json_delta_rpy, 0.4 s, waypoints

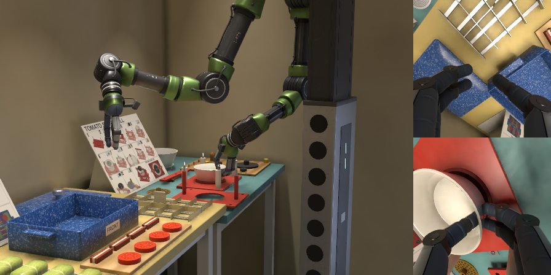R 297 62 54, 34 -9 -94, -91 23 -35, 0, tips 0 -7 144, 12 7 146, -12 6 145. L 353 631 253, 0 0 -100, -79 61 0, 27, tips 0 23 145, 12 -21 147, -12 -21 147. Base. Camera -733 1902 536, 50 -85 -16, -86 -51 0

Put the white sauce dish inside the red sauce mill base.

{"right": {"position": {"x": 0.0, "y": 0.1, "z": -9.9}, "rotation": {"roll": -0.1, "pitch": -1.1, "yaw": 0.0}, "thumb": {"thumb_x": 0.0, "thumb_y": 28.1, "thumb_z": -19.0}, "index": {"index_x": 0.0, "index_y": -24.8, "index_z": -13.9}, "middle": {"middle_x": 0.0, "middle_y": -21.4, "middle_z": -12.3}}, "left": {"position": {"x": 0.1, "y": 0.0, "z": -0.1}, "thumb": {"thumb_x": 0.0, "thumb_y": -0.4, "thumb_z": 0.7}, "index": {"index_x": 0.0, "index_y": 0.0, "index_z": 0.2}, "middle": {"middle_x": 0.0, "middle_y": 0.0, "middle_z": 0.2}}, "base": {"forward": -0.1, "left": 0.0, "turn_left": 0.0}}
